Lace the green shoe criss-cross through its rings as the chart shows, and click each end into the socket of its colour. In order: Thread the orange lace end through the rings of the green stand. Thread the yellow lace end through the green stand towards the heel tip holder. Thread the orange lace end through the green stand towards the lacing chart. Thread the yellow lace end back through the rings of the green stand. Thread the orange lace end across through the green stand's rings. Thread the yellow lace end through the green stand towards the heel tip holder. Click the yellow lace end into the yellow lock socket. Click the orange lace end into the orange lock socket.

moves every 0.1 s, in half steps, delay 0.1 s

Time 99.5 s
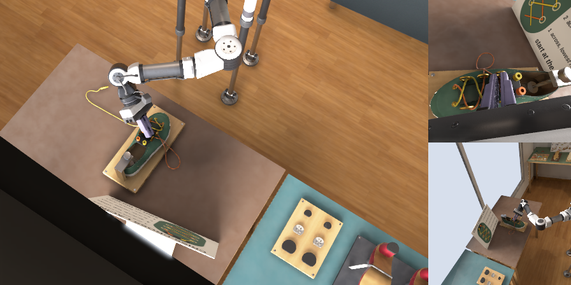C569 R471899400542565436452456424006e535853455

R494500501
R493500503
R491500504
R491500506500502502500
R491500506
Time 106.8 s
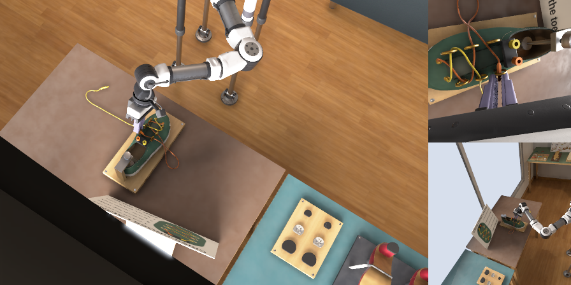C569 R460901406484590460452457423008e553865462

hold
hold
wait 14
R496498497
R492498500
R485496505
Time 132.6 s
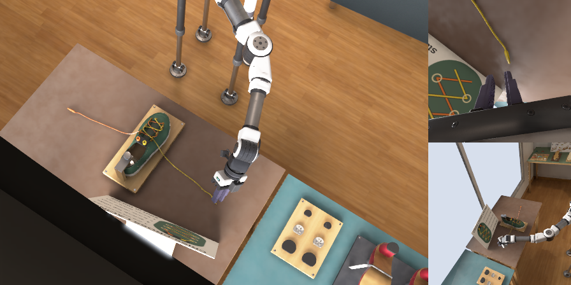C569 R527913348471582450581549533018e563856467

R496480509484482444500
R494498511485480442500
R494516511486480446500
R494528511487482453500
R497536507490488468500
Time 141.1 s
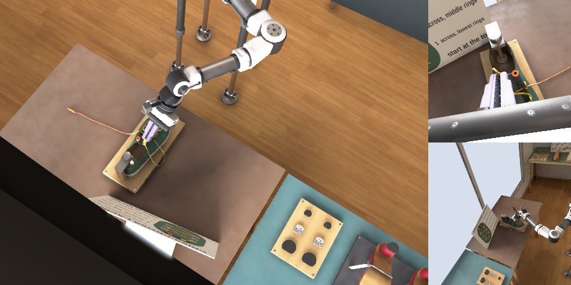C569 R467890394455572447424500565006e571853472

R498504502
R500506502
R500510500
R502512500
R502510500
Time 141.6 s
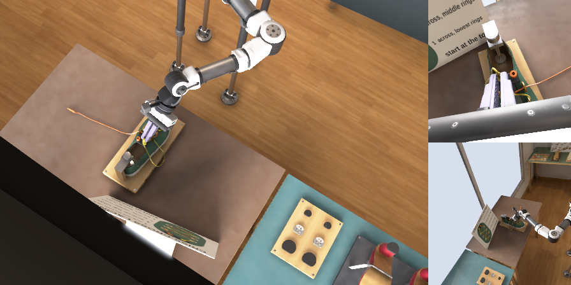C569 R467892395455572447424500565006e571854472

R500508500
hold
hold
hold
R500506500
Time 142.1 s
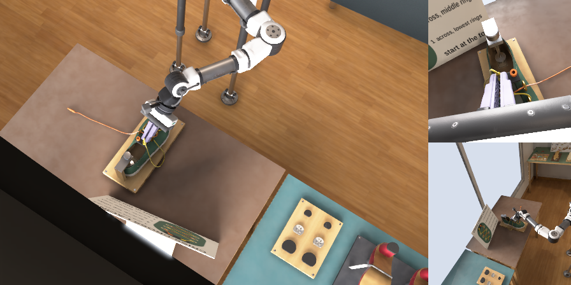C569 R467893395455572447424500565005e571854472

R500512500
R500516498
R500516498
R500514500
R500514500
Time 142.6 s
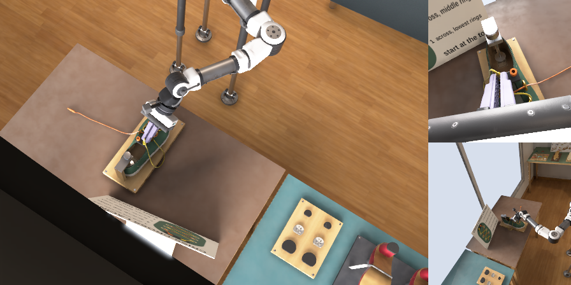C569 R467894395454571447424500565005e572856472

hold
hold
R500516498
R500518498
hold
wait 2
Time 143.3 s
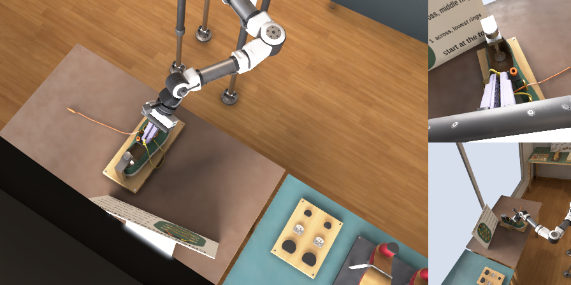C569 R467895395454571447424500565005e572856472

R500506500
R500500500
hold
hold
R500500500500500500511
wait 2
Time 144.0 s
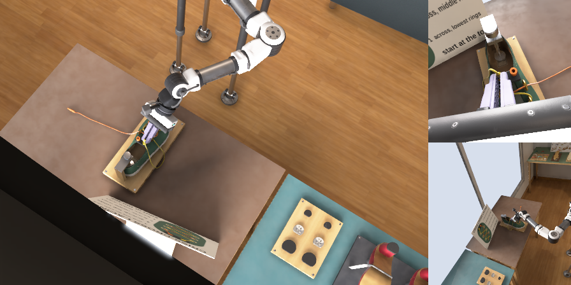C569 R467895395455572447424500565005e571856472

hold
hold
hold
R502496502
R505490507
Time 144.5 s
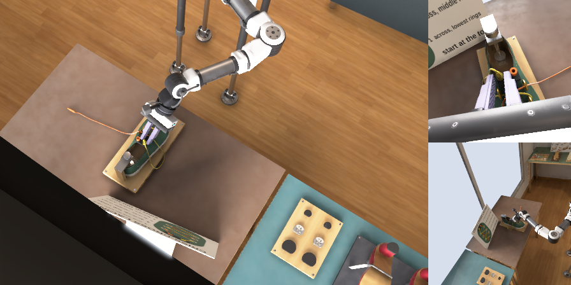C569 R467895395455572447424500565016e571855472

R508482514
R510472522504496501500
R494470533514488503500
R466474540526478505500
R438478545537470509500
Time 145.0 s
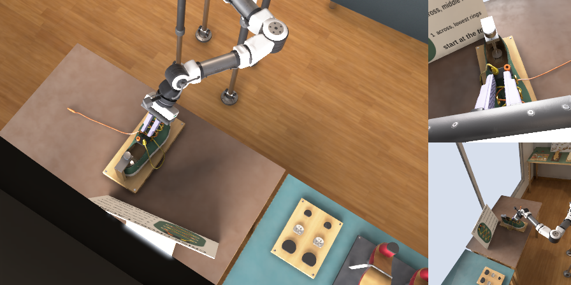C569 R465888402458576451418492557016e571851472

R422482548547462511500
R413484549549460509500
R413484549549460509500
R416484547549458511500
R416488545549458511500
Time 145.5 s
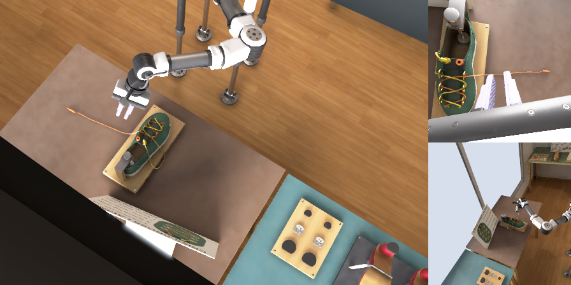C569 R443884415465590475407467514016e549845460

R419500541549460511514
R424520536549460511500
R429538531549460511500
R432550528549460511500
R432556526547460511500
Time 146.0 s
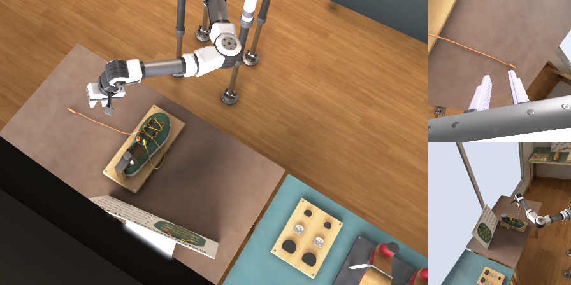C569 R423891425460592504415465461030e530851454

R432558524547460511500
R432558524549460511500
R432560524549460511500
R435560522547460511500
R441560519545464511500
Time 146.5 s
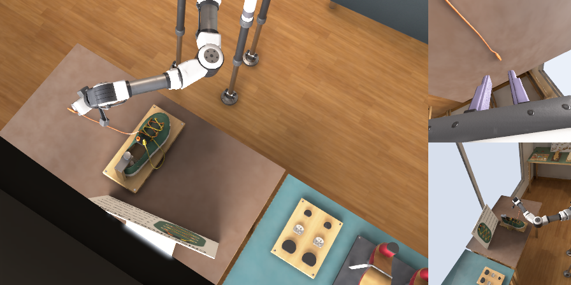C569 R404907432446580527440486421030e518867454

R456558516535472509500
R472556509520482504500
R487544504510490502500
R495530503
R500518500
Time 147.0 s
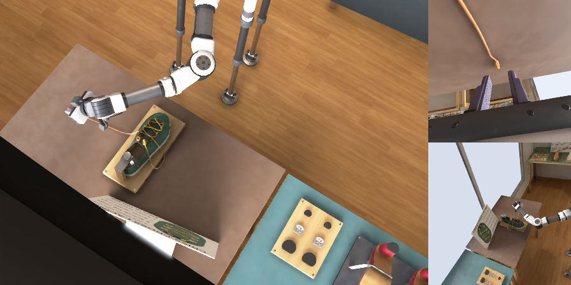C569 R397919434439572532454501411030e514877457

hold
hold
hold
R500502500500500500486
R500506500
R500510500
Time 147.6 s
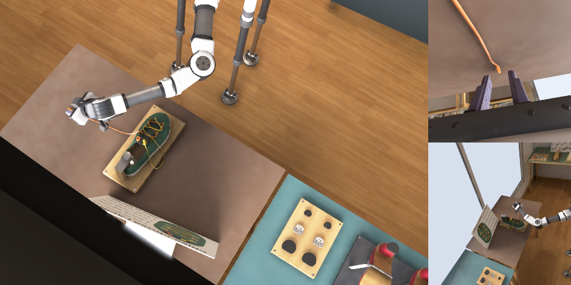C569 R397921434438572532454500411030e514878457

R500510500
R500508500
R500508500
R500508500
R500508500
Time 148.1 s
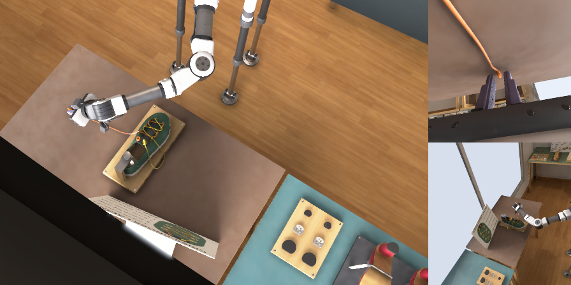C569 R397923434438572532454500411016e514879457

R500508500
R500508500
R500500500
hold
hold
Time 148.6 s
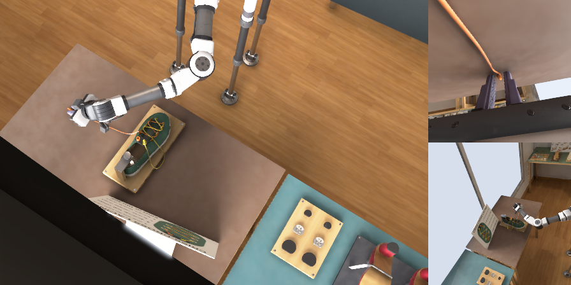C569 R397924434438572532454500411016e514880457

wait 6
R496500499
R494500501500500500484
hold
hold
R500500500
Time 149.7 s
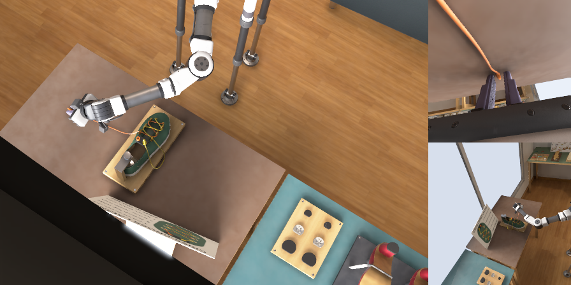C569 R396924435438572532454500411016e513879457

hold
hold
R500498500
R500490500
R502478500498500500500
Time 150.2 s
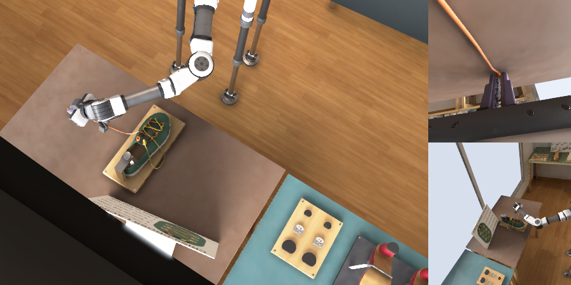C569 R396924435438572532454500411006e513879457

R509460496490506498500
R518444489481514494500
R532440482470524488500
R543440478458530484500
R549440477452534483500
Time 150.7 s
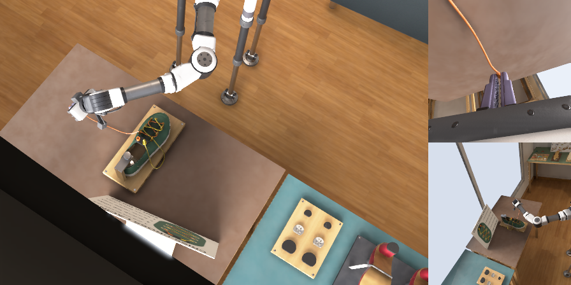C569 R403910431449583523440485422006e516866454

R552442475451536480500
R552442475451538480500
R552440475451538480500
R554444476450538482500
R554450476450536482500
